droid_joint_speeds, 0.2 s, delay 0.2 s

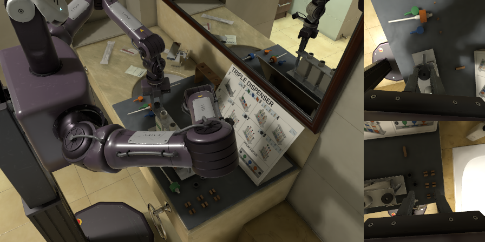R joints 121 46 -130 122 -68 2 -18, 426 -228 212, 10 -9 -99, -4 -100 9, 42. L joints 107 35 -120 115 -67 4 57, 416 138 177, 0 0 -100, 94 -34 0, 24. Torso joints 786. Base. Camera 31 -716 1080, 35 58 -73, 87 -50 1

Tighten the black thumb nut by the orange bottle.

[-0.10, -0.37, 0.08, -0.12, 0.18, 0.25, -1.52, 0.62, 0.00, 0.00, 0.00, 0.00, 0.00, 0.00, 0.00, 1.00, 0.000, 0.000, 0.000, 0.00]
